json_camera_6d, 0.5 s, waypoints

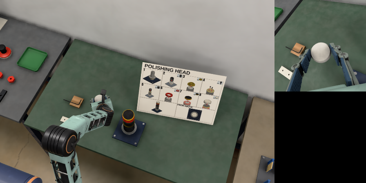R -193 43 1663, -19 -23 95, 96 -24 13, 58. Base. Camera 1614, 0 -48 -88
{"arm": {"position": [-0.193, 0.043, 1.663], "rotation": [-0.198, -0.942, -0.271, 0.962, -0.240, 0.132], "gripper": 0.058}, "base": [0.000, 0.000, 0.000]}

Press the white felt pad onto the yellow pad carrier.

{"arm": {"position": [-0.104, 0.047, 1.520], "rotation": [-0.114, -0.959, -0.258, 0.986, -0.141, 0.086], "gripper": 0.048}, "base": [0.000, 0.000, 0.000]}
